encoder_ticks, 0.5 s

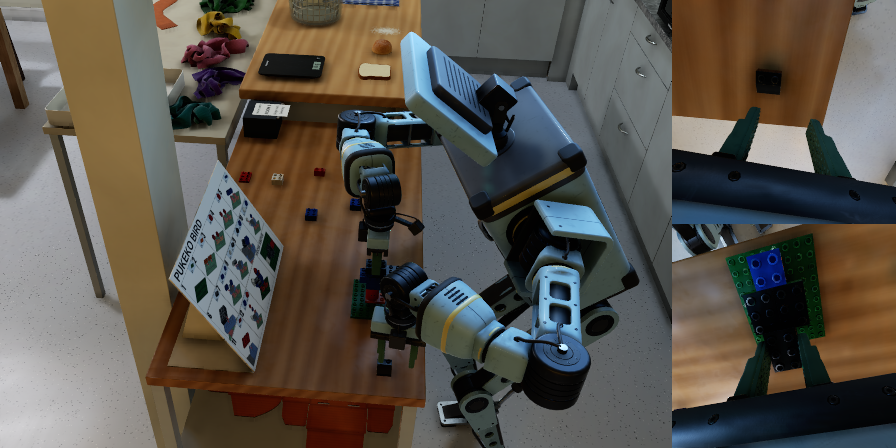R joints 126 -1 -83 95 95 -97 -70, 400 89 118, 0 0 -100, 22 98 0, 30. L joints 135 74 -101 129 94 -89 -55, 398 334 73, 0 0 -100, -94 33 0, 52. Torso joints 330. Base. Camera 656 1233 1164, -11 -77 -62, -99 13 1
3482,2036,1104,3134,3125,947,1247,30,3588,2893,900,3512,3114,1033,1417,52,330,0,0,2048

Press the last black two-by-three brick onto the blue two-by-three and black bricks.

3473,2032,1097,3139,3115,954,1254,0,3588,2893,899,3511,3114,1033,1416,52,330,0,0,2048
